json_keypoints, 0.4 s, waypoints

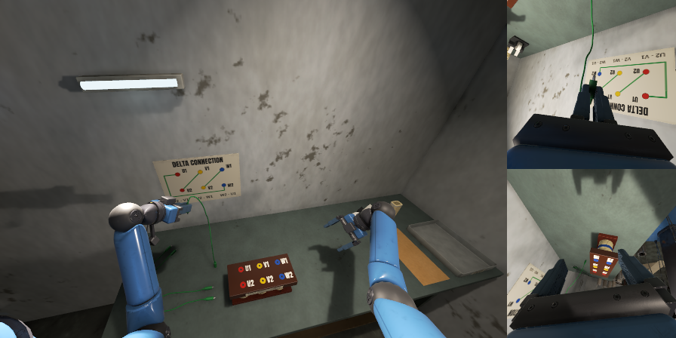R 640 -286 270, 3 58 -81, -83 -44 -34, 94. L 570 318 456, 76 -27 -59, 33 94 0, 12. Base. Camera 118 10 960, 82 9 -56, 11 -99 0
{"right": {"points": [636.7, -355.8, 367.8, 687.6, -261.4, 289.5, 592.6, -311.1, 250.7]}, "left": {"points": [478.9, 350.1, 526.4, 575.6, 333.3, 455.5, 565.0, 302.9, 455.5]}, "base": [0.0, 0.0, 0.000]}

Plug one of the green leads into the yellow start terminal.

{"right": {"points": [636.6, -355.6, 368.0, 687.5, -261.2, 289.7, 592.5, -310.9, 250.9]}, "left": {"points": [478.7, 350.2, 526.5, 573.4, 327.7, 455.7, 566.8, 308.8, 455.7]}, "base": [0.1, 0.0, 0.000]}
